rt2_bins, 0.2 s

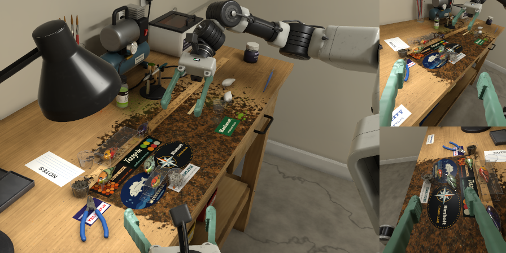R 631 5 114, -11 87 -48, 99 12 -2, 76. L 451 420 154, 55 -79 -28, -82 -57 -2, 124. Camera 244 898 671, 31 -78 -54, -90 -42 9

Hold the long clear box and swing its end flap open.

0 153 152 123 118 127 121 99 128 128 128 128 128 128 0
